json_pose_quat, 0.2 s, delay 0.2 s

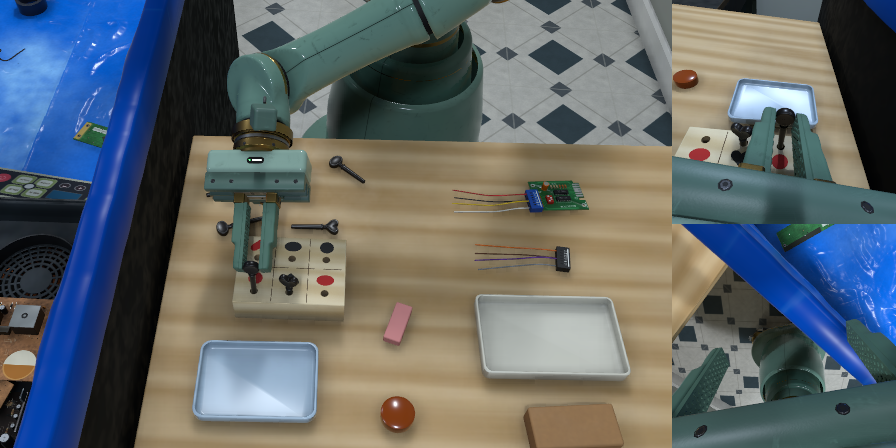R 520 -78 204, 0 0 -100, 0 -100 0, 110. L 777 226 84, 78 50 -37, 50 -86 -10, 17. Camera 1094 542 721, -51 -34 -79, -57 82 2
{"right": {"position": [0.520, -0.078, 0.204], "rotation": [0.000, 1.000, 0.000, -0.001], "gripper": 0.110}, "left": {"position": [0.777, 0.226, 0.084], "rotation": [0.186, -0.806, -0.188, -0.530], "gripper": 0.017}}

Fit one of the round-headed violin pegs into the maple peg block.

{"right": {"position": [0.520, -0.077, 0.204]}, "left": {"position": [0.777, 0.226, 0.077], "gripper": 0.000}}
